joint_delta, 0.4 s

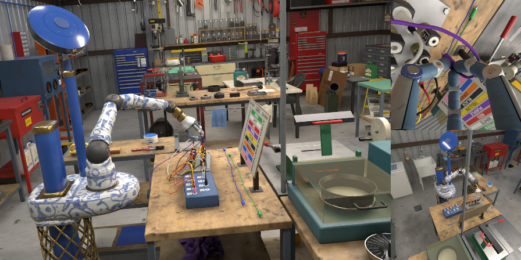R joints -86 55 -67 85 30 36 31, 581 369 1065, 66 -7 -75, 74 -4 67, 8, tips 0 -18 147, 9 1 143, -8 1 143. Torso joints 579. Base. Camera 471 -1662 1685, 3 96 -27, 100 -6 -7

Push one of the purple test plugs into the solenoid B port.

R504510511509508480497501t500501499i483496489m518496489
